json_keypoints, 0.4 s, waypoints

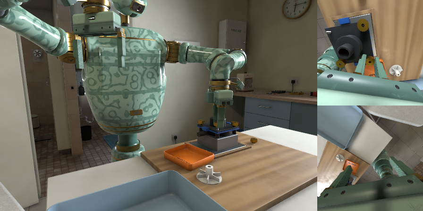R 413 -190 337, 0 0 -100, -64 -77 0, 110. L 443 203 128, 1 0 -100, 93 -36 1, 24. Base. Camera 946 -285 309, -88 44 -17, 45 89 -2
{"right": {"points": [413.1, -189.3, 457.1, 455.1, -139.8, 337.0, 371.8, -239.7, 337.2]}, "left": {"points": [441.8, 202.9, 248.0, 463.0, 194.9, 128.2, 422.1, 210.6, 127.9]}, "base": [0.0, 0.0, 0.000]}

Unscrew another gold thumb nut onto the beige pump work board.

{"right": {"points": [413.3, -189.5, 457.2, 454.8, -139.7, 337.1, 372.6, -240.4, 337.3]}, "left": {"points": [461.3, 215.8, 271.8, 477.3, 205.8, 151.9, 446.7, 224.5, 151.7]}, "base": [-0.1, 0.0, 0.000]}
